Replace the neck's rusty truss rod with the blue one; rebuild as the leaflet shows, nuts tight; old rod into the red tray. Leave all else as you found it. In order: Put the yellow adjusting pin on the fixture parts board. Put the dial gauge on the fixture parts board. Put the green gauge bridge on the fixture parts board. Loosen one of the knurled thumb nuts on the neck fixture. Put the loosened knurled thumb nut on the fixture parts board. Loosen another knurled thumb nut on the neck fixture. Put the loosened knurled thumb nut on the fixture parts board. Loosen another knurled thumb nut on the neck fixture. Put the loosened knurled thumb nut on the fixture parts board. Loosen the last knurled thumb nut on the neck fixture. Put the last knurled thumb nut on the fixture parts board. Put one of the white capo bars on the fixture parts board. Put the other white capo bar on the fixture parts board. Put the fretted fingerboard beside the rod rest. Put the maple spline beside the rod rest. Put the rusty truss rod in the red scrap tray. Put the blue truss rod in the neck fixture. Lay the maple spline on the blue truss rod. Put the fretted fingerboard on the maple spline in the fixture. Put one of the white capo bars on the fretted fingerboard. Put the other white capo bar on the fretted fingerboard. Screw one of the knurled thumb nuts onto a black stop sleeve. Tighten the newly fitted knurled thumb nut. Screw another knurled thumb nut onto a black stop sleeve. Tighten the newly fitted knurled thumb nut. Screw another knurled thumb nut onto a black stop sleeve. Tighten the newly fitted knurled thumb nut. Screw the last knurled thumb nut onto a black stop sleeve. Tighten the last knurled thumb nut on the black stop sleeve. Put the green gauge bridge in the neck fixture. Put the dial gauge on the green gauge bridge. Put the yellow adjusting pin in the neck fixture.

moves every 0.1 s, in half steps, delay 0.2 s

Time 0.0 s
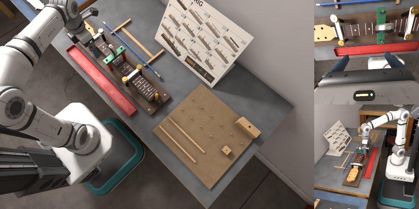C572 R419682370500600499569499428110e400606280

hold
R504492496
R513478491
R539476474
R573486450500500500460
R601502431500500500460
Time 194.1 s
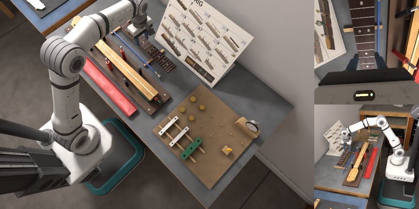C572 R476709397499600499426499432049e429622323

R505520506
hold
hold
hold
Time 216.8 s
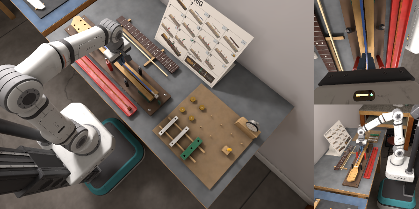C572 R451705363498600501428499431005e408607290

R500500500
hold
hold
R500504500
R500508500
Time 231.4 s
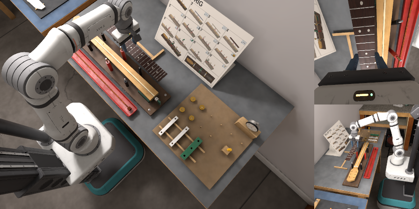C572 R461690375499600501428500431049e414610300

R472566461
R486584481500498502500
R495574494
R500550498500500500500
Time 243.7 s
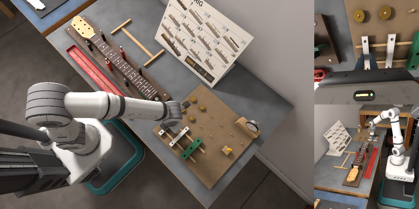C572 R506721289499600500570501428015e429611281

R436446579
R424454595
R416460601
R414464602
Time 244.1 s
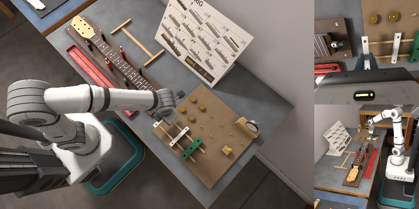C572 R499710299500600499570500428015e418608281

R414466604
R414468604
R414470604
R415470606
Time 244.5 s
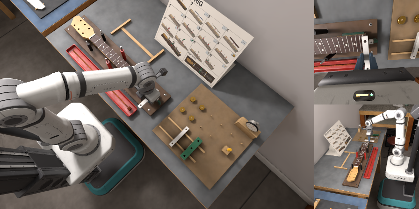C572 R482703320500600499570499428015e406606280

R415472606
R415472606
R414472604
R415472606
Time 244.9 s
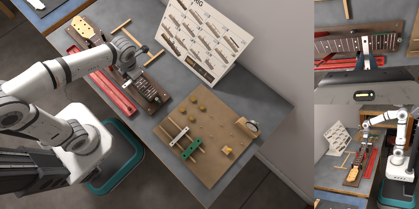C572 R464696341500600499570499428015e402606279

R413476608
R413484608
R413496608
R413508608
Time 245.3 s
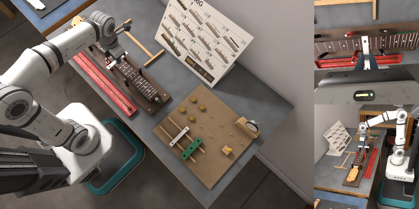C572 R447691362500600499570499428015e403606284

R413516608
R413520606
R418524599
R429528588
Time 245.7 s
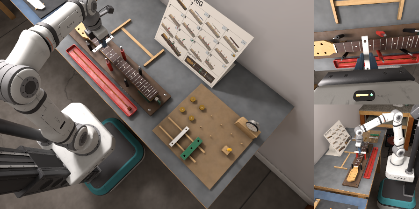C572 R429692383500600499570499428015e405608297

R452530561
R474530535
R491518513
R496508504
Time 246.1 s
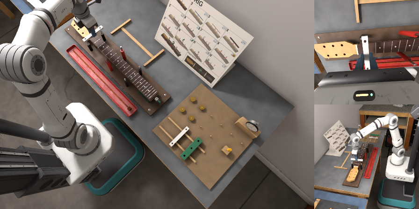C572 R415697400500600499570499428015e404612312

hold
R500500500
hold
R500504500
R500508500
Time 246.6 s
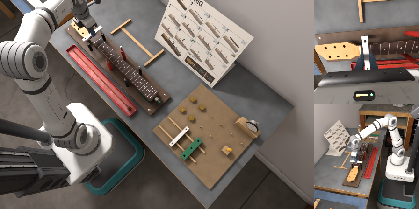C572 R413699402500600500570500428015e404613314

R500510500
R500510500
R500510498
R500512498
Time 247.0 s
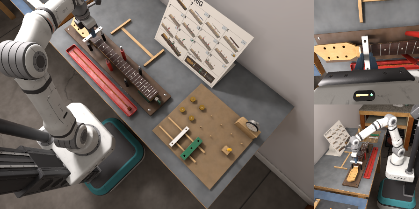C572 R413701402500600500570500428015e404613314

R500512500
R500512500
R500510500
R500510500
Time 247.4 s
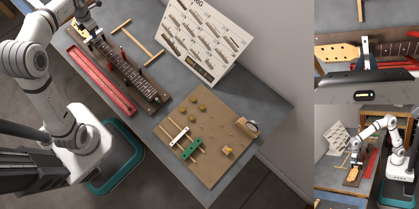C572 R413703402500600500570500428015e404613315

R500510500
R500512500
R500510500
R500510500
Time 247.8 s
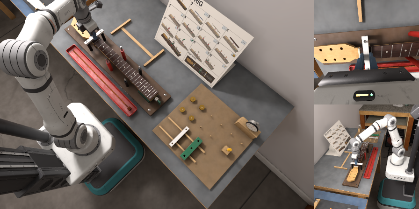C572 R413706402500600499570500428015e404614315

hold
hold
hold
R500500500500500500512
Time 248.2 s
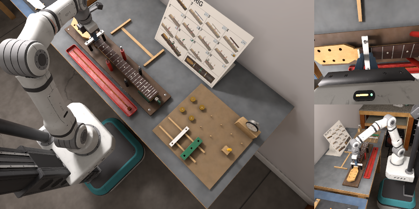C572 R413707402500600500570500428015e404614316

hold
R500498500
hold
hold
hold
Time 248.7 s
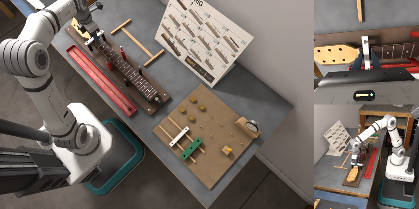C572 R413707402500600500570500428027e404614316

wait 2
R504486496
R509472489
R530462463
R554464436500500500504
R575474412
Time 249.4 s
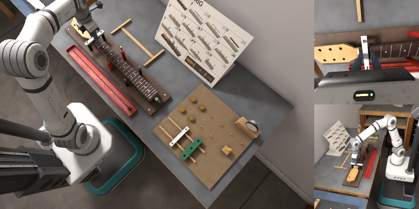C572 R414704401500600500570500428027e404613314

R582488401
R586496396
R587498394
R589498394
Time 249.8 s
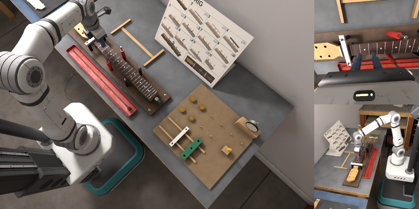C572 R428699385499600500570500428031e406609300

R589500394
R589500394
R587500394
R587502394
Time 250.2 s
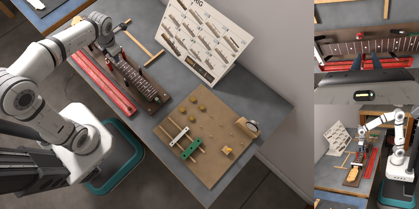C572 R446699364499600500570501428031e405607287

R589506394
R590510396
R590514396
R587518394
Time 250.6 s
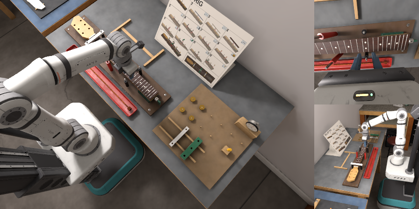C572 R463699342499600501570501428031e403606281

R587520394
R590520396
R590520396
R589522394
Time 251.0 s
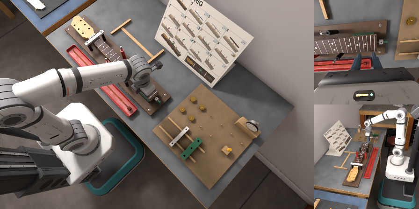C572 R481703321499600501570502428031e406606281

R587522394
R590522396
R588522396
R582526403498500498500
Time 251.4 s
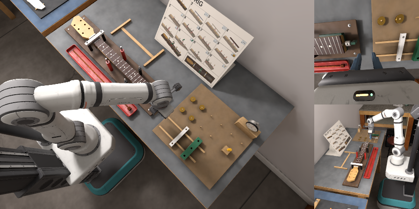C572 R498707300498600501570502428031e417608281

R571530414
R550532442
R529530469
R513518489
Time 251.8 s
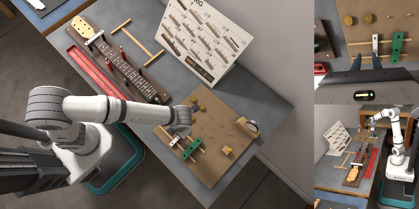C572 R515712281499600501570501428031e432611278

hold
hold
hold
R500510500
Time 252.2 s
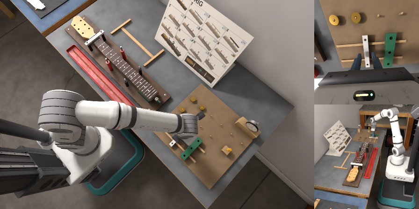C572 R518716277499600500570501428031e437613277

R500518500
R500522500
R498520500
R498516500
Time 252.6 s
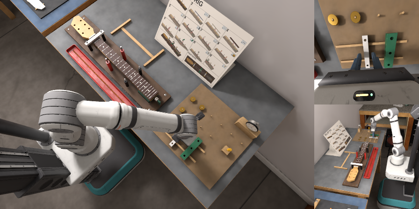C572 R518718277499600500570500428031e437613277

R500510500
hold
hold
R500500500500500500469
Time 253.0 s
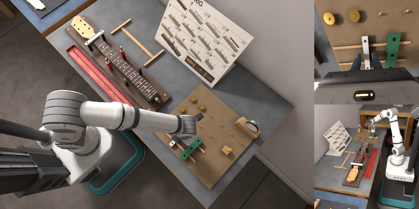C572 R518721277499600500570501428031e439614277

hold
R500502500
hold
hold
hold
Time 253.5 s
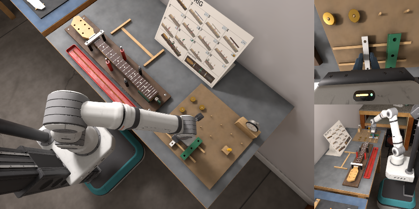C572 R518721277499600500570501428017e439614277

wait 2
R500484502
R495470507
R479456528
R460456555
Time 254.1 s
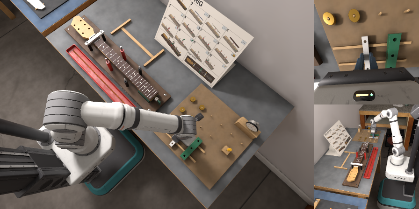C572 R518721277499600500570501428015e439614277

R438458583
R426466598
R421470605
R421470607
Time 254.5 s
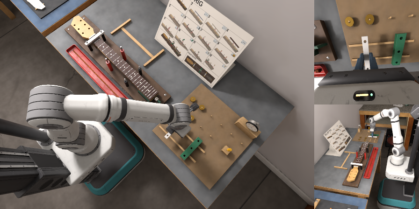C572 R511712287500600499570500428015e429610280

R421470607
R421472607
R421472607
R421472607
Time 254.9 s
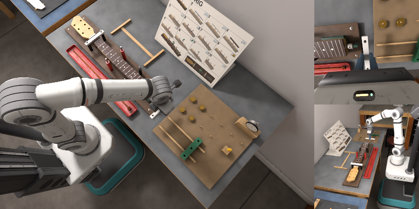C572 R495706308500600499570499428015e415607282

R421472607
R421474607
R426478600
R433488590
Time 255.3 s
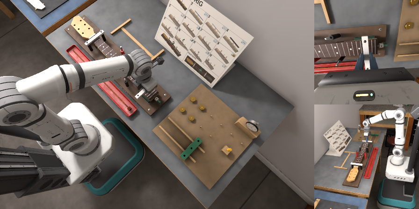C572 R479700330500600499570499428015e407606282

R454504563
R474514537
R492512515
hold
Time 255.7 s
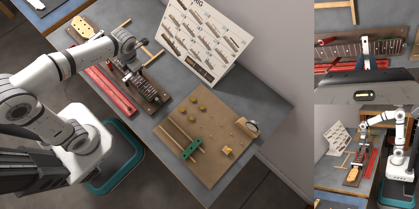C572 R465698347500600499570499428015e406606284

R500502500
hold
hold
R500504500
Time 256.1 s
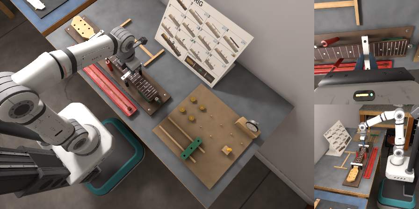C572 R464699349500600500570500428015e406607285

R500508500
R500510500
R500510500
R500512500
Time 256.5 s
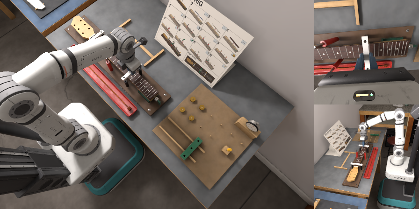C572 R464700349500600500570500428015e407607285

R500512500
R500512500
R500510498
R500510500
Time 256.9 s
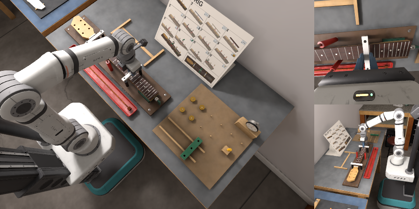C572 R464703349500600499570500428015e407607286

R500510500
R500510500
R500510500
R500510500
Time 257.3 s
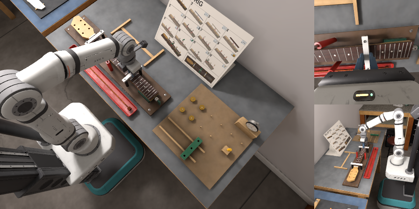C572 R464705349499600499570500428015e408607287

R500510500
R500506500
hold
hold
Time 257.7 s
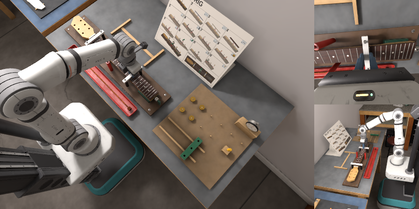C572 R464707349499600499570500428015e409607287

R500500500500502500512
hold
hold
hold
hold
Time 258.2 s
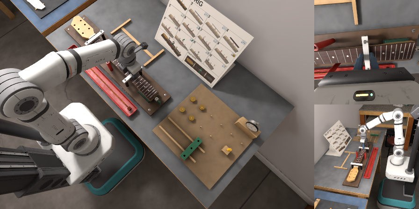C572 R464707349500600499569500428024e409607287

hold
R502486498500498500500
R507472493500494500500
R526464481500480500500
R551468466500464500513
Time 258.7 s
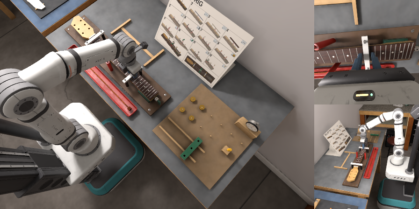C572 R464706349500600499570500428027e409607287

R579486447500446500500
R596506436500432500500
R605518429500424498500
R607520428500422498500
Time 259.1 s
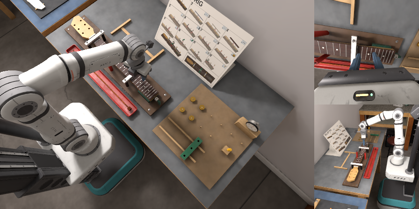C572 R476701341499600500588501452040e409607286

R607522426498422498500
R607524426498424498500
R607528426500424498500
R605530429500426498500
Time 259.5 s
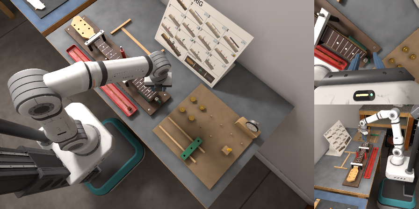C572 R498705326499600500600501505040e420609288

R596536436500432498500
R581540445498440498500
R553538464498460498500
R528532483500480498500
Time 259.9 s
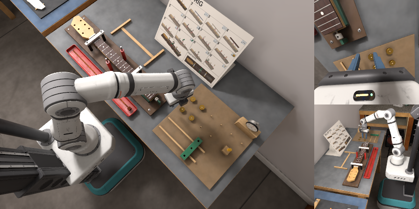C572 R518712313499600500585501552040e436613288

R510518495
R502508498
hold
hold
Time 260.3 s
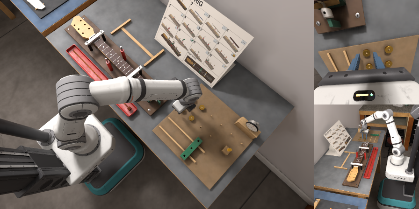C572 R524717309499600500577501563040e443617288

R500508500
R498520500
R498526500
R500524500
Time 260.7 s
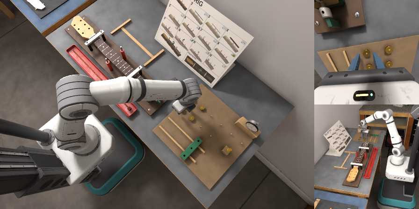C572 R524718309500600500578500563040e443617288

R500516500
R500510500
hold
hold
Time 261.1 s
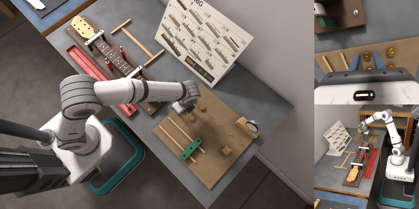C572 R523723309499600500578500563040e445618289

R500500500500500500460
hold
R500502500
hold
hold
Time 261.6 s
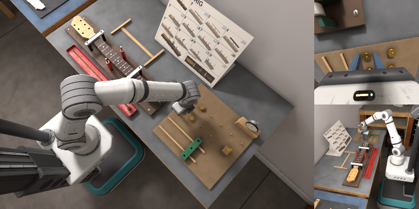C572 R523723309499600500578500563034e445618289

hold
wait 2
R500484500
R498464500500498500500
R490438503500494500500
